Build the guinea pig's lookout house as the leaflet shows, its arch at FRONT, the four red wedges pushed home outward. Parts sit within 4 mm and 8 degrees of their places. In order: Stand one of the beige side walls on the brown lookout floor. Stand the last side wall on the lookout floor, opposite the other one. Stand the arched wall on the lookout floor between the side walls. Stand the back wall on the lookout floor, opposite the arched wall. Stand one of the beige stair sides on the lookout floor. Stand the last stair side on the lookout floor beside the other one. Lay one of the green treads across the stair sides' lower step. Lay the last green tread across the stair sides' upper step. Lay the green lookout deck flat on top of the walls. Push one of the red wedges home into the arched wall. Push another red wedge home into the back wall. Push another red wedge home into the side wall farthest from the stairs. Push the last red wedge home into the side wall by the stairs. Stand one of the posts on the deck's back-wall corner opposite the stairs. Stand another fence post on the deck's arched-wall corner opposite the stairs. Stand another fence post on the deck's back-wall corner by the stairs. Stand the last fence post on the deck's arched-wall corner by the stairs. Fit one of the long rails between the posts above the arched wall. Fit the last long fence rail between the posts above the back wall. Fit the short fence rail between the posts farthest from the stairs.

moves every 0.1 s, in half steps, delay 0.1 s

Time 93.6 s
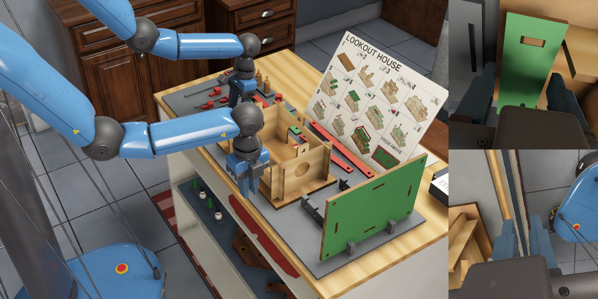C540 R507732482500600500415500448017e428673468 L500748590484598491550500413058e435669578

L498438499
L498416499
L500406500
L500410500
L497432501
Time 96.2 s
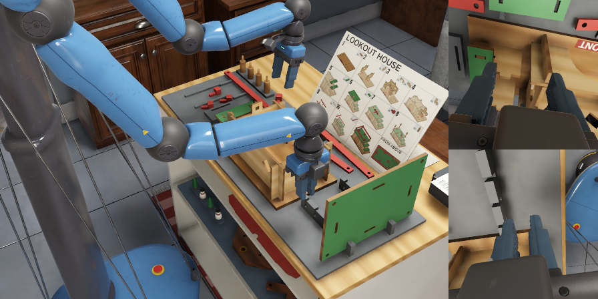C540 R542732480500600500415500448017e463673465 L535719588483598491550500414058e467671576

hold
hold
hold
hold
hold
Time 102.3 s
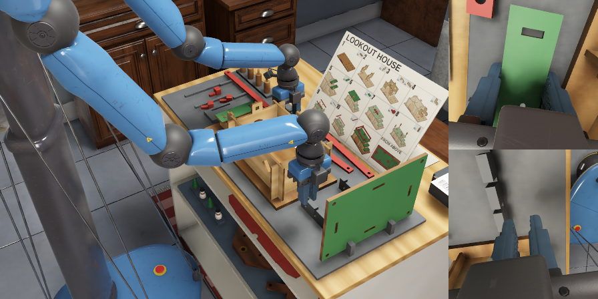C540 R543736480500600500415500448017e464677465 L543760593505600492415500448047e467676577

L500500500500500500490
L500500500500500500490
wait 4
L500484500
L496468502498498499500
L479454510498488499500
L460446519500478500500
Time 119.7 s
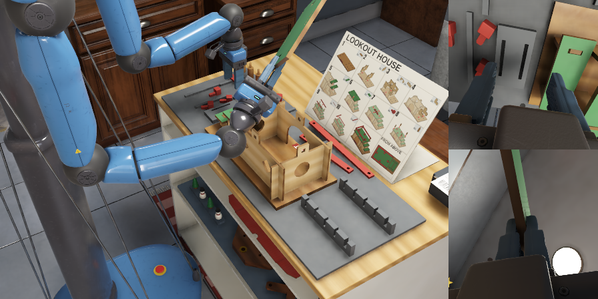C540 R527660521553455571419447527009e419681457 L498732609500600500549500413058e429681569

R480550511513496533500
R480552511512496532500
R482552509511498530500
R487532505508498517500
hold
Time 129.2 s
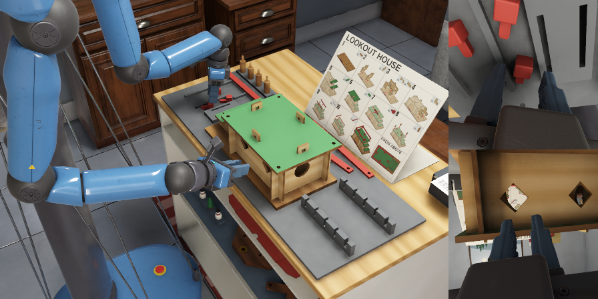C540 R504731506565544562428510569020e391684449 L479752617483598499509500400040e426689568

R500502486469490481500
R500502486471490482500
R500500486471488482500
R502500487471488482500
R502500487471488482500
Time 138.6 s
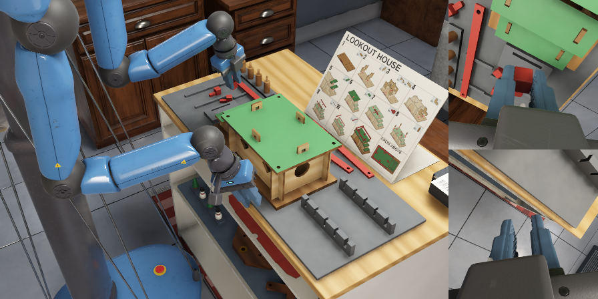C540 R509731473542590508589460479020e407688455 L499719587514597522426525437021e416689564

L528472463505536496500
L526476462506536499500
L528480463506536499500
L528484463504536501500
L527488465506536502500
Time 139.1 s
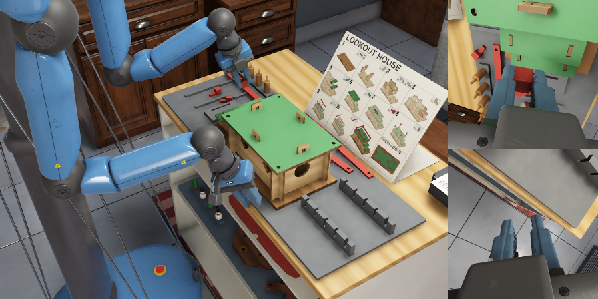C540 R509731473542590508589460479020e407688455 L507711577525595520410530468021e420689565

L527490465505536503500
L527492465505536503500
L525494467504536505500
L526496469505536506500
L526500469505536506500
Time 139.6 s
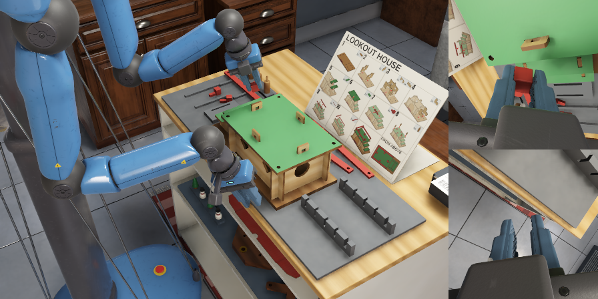C540 R509731473542590508589460479020e407688455 L514709567528595516404528503021e427689564

L527502468505536506500
L526502469504536508500
L523502470504536508500
L525504471504536508500
L525506471506534509500
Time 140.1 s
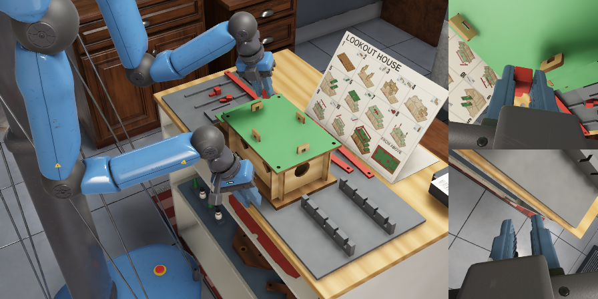C540 R510731473542590508589460479020e407688455 L522709558526596511410520538021e436688563

L525506471506534509500
L525506471506536509500
L525504471506536509500
L523504470504534508500
L525506471504534508500
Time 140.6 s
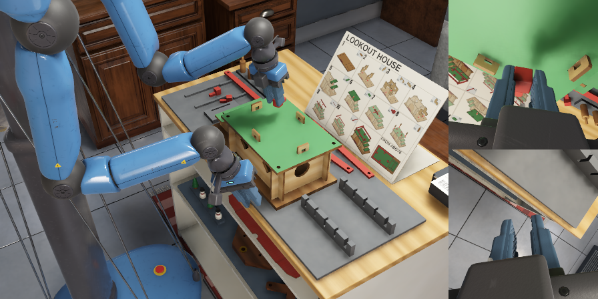C540 R510731473542590508589460479020e407688455 L529711550520597509427509567021e445686560

L524510473506534509500
L519524476504530508500
L514540483502522504500
L508540491502510501500
L501530498
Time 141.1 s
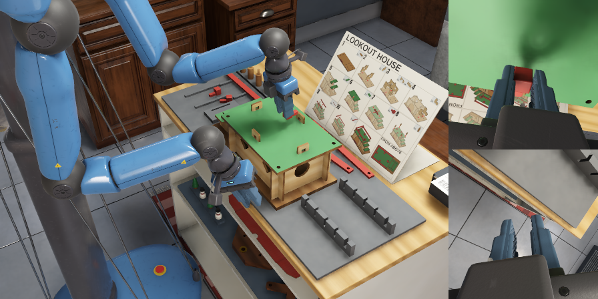C540 R510731473542590508589460479020e407688455 L535717543516598508449501586021e452684557

L499516502
hold
hold
L500502500
L504506501
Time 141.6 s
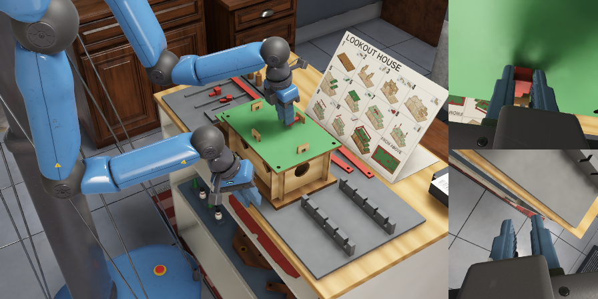C540 R509731473542590508589460479020e407688455 L535722543516598508450501586021e451684557

L509506504
L513500509
L518498512
L521498512500502500500
L519500511
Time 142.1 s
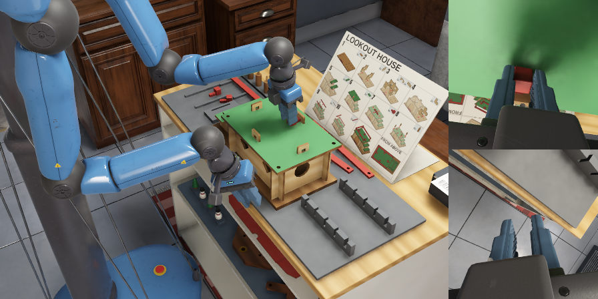C540 R509731473542590508589460479020e407688455 L537722544516598508449501586021e453683557

L518500510
hold
hold
hold
L500500500500500500511
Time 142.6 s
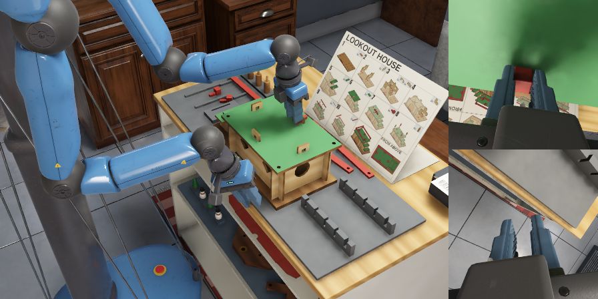C540 R509731473542590508589460479020e407688455 L541722546516598508450501587021e456682558

hold
hold
hold
hold
hold
L500482500
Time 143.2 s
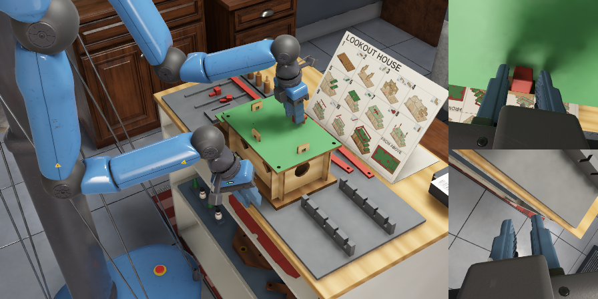C540 R510731473542590508589460479020e407688455 L541722546515598508450501587032e456682558

L499466502500498500500
L498454511498492499503
L496450519497484498505
L494466530495476497500
L493488539493468495508
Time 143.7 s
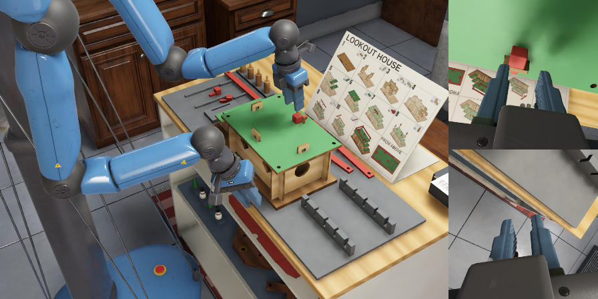C540 R510731473542590508589460479020e407688455 L541712549516598508443503582032e457682558

L491500542492464494500
L491502542493464493500
L491502542495466494500
L489502541493466495500
L487504540493466495500
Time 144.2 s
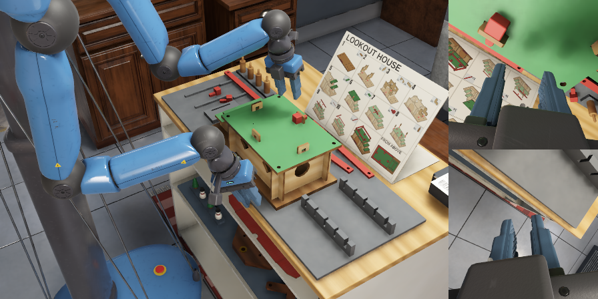C540 R509731473542590508589460479020e407688455 L538712561519598507419512558040e453684562

L486506539493466495500
L483510539492464497500
L482512541492464497500
L481514538492466497500
L478518536492466497500
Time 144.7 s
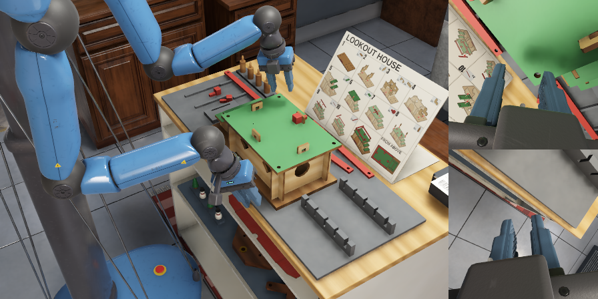C540 R510731473542590508589460479020e407688455 L534715572521598506405518526040e448685565

L475520536494466498500
L475524536494464498500
L475524533493464500500
L473524535493466500500
L473524535494466498500
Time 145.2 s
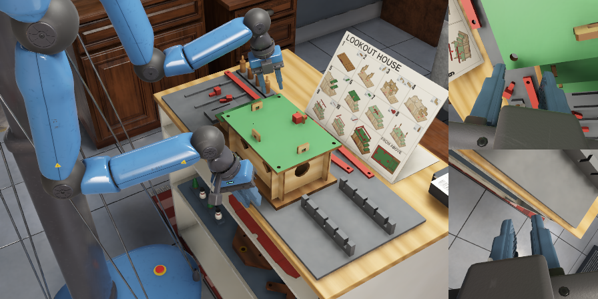C540 R509731473542590508589460479020e407688455 L527721582520598506402520491040e441687567

L473524535493466500500
L473524535491464499500
L473526535494464498500
L473524535494466498500
L473524535493466500500
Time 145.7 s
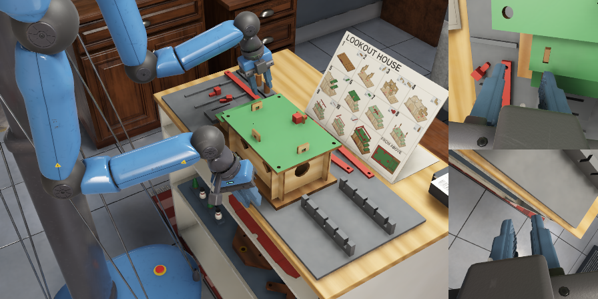C540 R509731473542590508589460479020e407688455 L520727591519598506410520460040e434688568

L473524535493464500500
L475524533493466500500
L472526534493466500500
L473524535494464498500
L473524535494464498500
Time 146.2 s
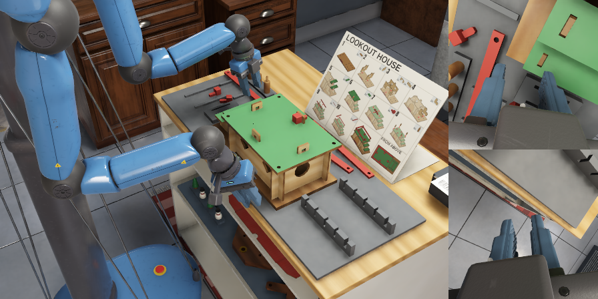C540 R510731473542590508589460479020e407688455 L512735602518598505431516429040e429689568

L473524535491466499500
L473524535491466499500
L473524535494464498500
L475524533493464500500
L475524533493466500500
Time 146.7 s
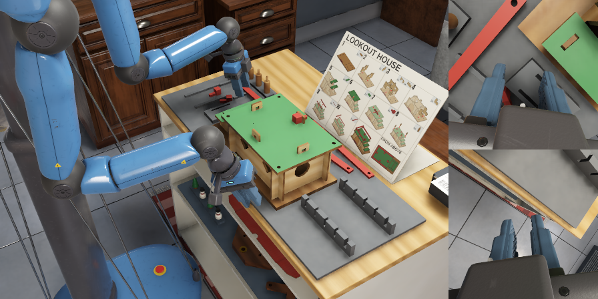C540 R510731473542590508589460479020e407688455 L505742612518598503460510409040e427689568

L475524536494466498500
L473524535493466500500
L473524535493466500500
L475522533494466498500
L479520527496470499500
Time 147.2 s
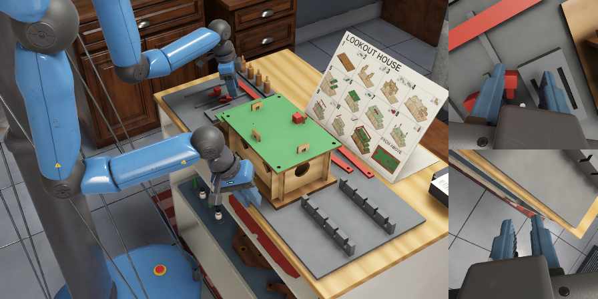C540 R509731473542590508589460479020e407688455 L497749622518598502492503400040e426689568

L484516520496478499500
L492506512497490501500
hold
L500500500
hold
L498502499
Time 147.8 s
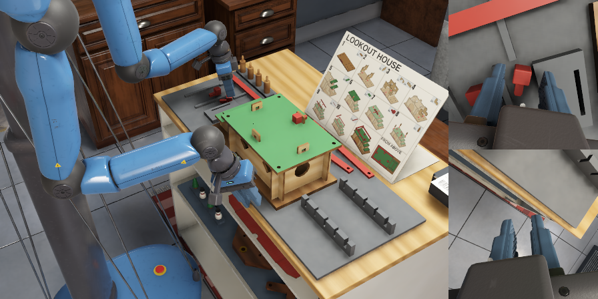C540 R509731473542590508589460479020e407688455 L495752625518598501506500400040e427689569

L500512500
L500522500
L500524500
L500524500
L500514500501498498500
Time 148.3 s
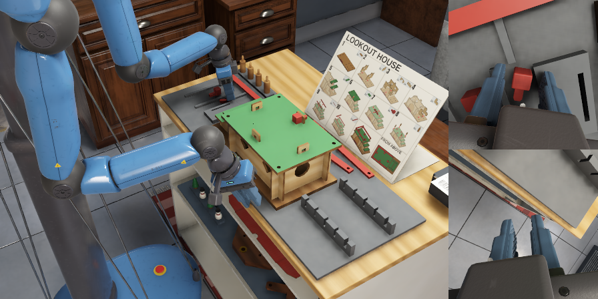C540 R509731473542590508589460479020e407688455 L495756625518598501506500400040e427689570

hold
L498502499500500500500
L498502499500500500460
hold
hold
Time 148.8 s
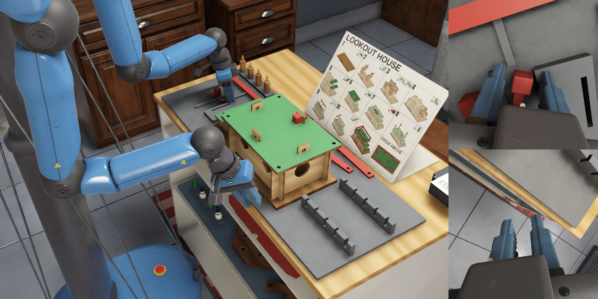C540 R509731473542590508589460479020e407688455 L495758625519598502507500400039e427689569

hold
L501500503
hold
hold
hold
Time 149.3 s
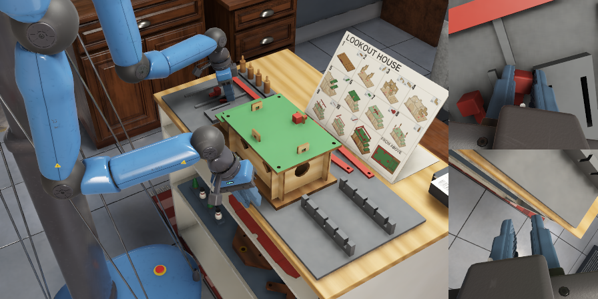C540 R509731473542590508589460479020e407688455 L495758625518598502507500400021e427689569

hold
L500484500
L502466497
L506444485500498500500
L508428467499496497500
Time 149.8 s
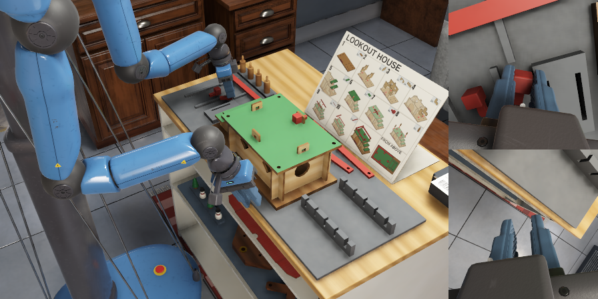C540 R510731473542590508589460479020e407688455 L495754625519598502507501400021e426689569

L516426445499494494500
L522430425500490493500
L525432418498490492500
L526434416498490492500
L525434418498490492500
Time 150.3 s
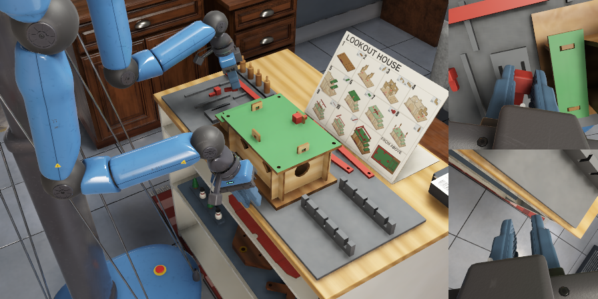C540 R509731473542590508589460479020e407688455 L500733607524597504515501401021e420689563

L525434418498490492500
L526436416497488493500
L526438416497488493500
L530446411497488493500
L530456407497488498500
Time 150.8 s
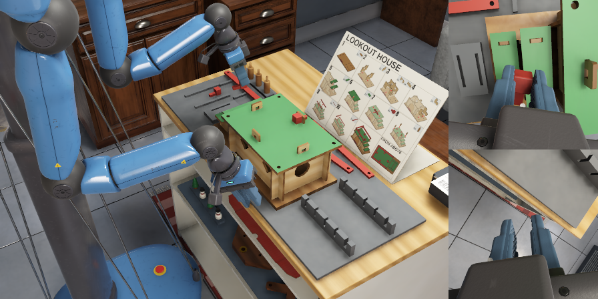C540 R509731473542590508589460479020e407688455 L507715584530595507526499403021e417689563

L532470403496486502500
L535482400497484505500
L536496398497484508500
L537506397496484509500
L536512398496484512500
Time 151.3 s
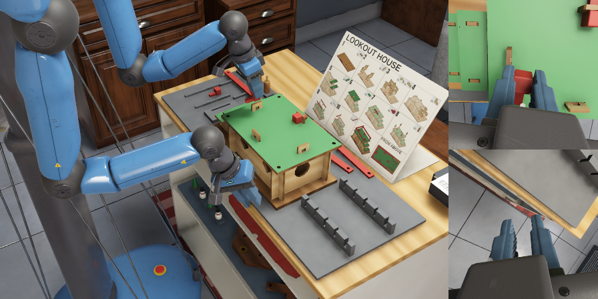C540 R509731473542590508589460479020e407688455 L516710557525596510540499408021e429689564

L535518403496484512500
L528534424496488509500
L518546449495492507500
L508544474
L503532492
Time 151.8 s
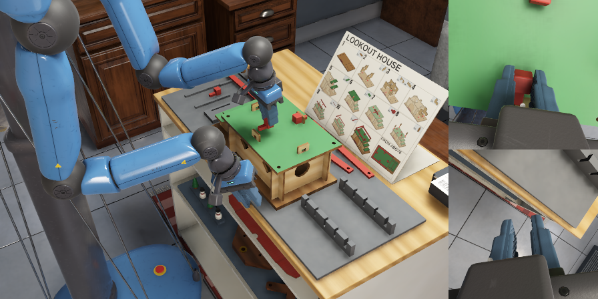C540 R510731473542590508589460479020e407688455 L523717537515598510550501413021e444686557

L500518500
hold
hold
R500500500
L498500499
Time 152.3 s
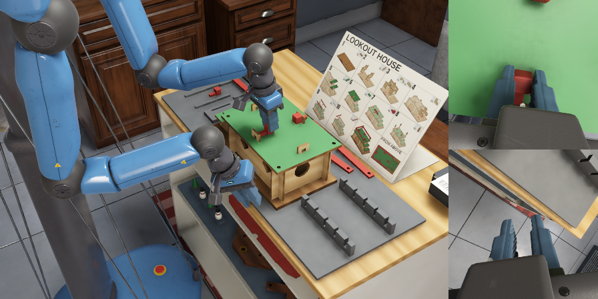C540 R509731473542590508589460479020e407688455 L524722536515598509550500413021e443686557

L496502499
L494506498503500499500
L491504496
L486502493
L481500489
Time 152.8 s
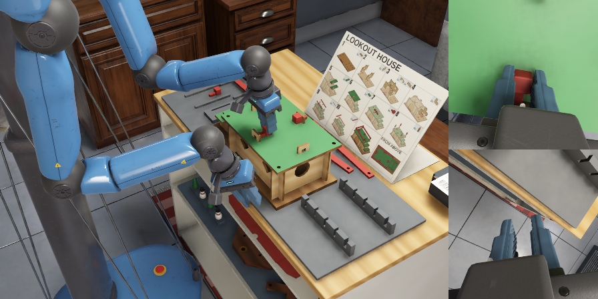C540 R509731473542590508589460479020e407688455 L522722535515598510550501413021e442687557

L477500487
L479500488
L482500490
hold
hold
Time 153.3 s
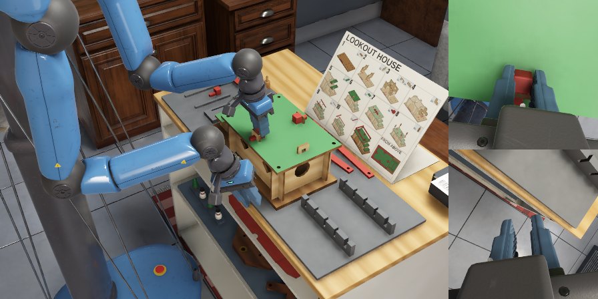C540 R509731473542590508589460479020e407688455 L517723532516598510550501413021e438687558

L498500499
hold
L498500499500500500511
hold
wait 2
L500498500
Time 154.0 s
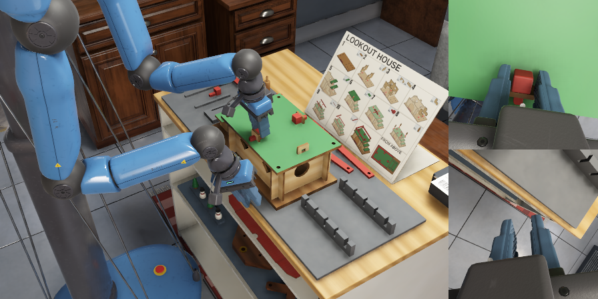C540 R509731473542590508589460479020e407688455 L517723532515598511550501413031e438687558

hold
hold
hold
L500484500
L501468503500500500503
L506456516498496499500
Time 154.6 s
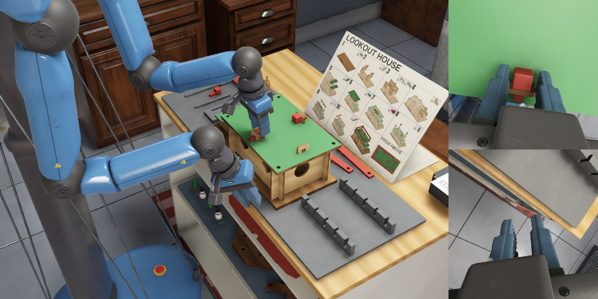C540 R509731473542590508589460479020e407688455 L517721532515598510550501413032e438687557

L513452538497490498505
L522468564498484496500
L529492585496480495503
L532504595496480492500
L532506598496478492500
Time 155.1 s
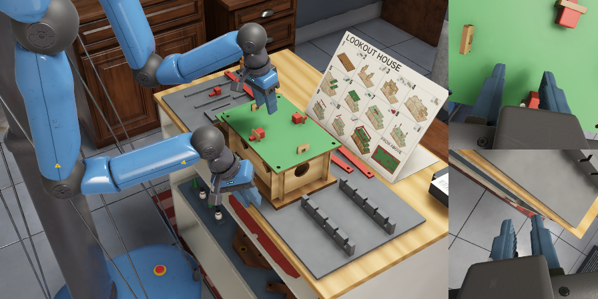C540 R509731473542590508589460479020e407688455 L522713548518598509561496421040e441687560

L531508596496476495500
L530512594496478495500
L529520593498478496500
L524528592497476498500
L520536591494476501500
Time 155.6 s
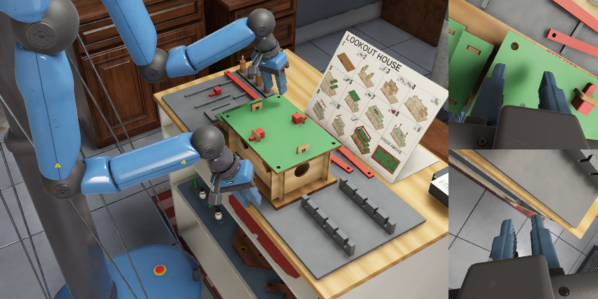C540 R509731473542590508589460479020e407688455 L531717575520598509576490436040e443687565

L516544589495478504500
L513550584495478507500
L511556580495478507500
L507560578494478508500
L506560577494478508500
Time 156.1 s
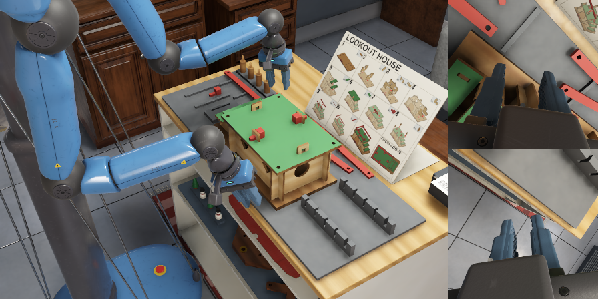C540 R509731473542590508589460479020e407688455 L534731599513599507589492455040e450684572

L507562575496478509500
L507562575495478511500
L508558573494480508500
L507554568495482507500
L505540549495486507500
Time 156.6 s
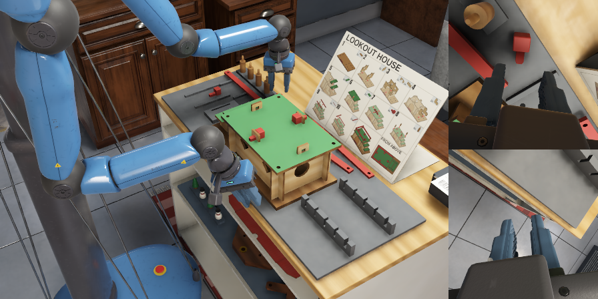C540 R509731473542590508589460479020e407688455 L536748620503600502597498474040e462678583

L503524531498490503500
L500510514
hold
L501498498502500501500
L501500498
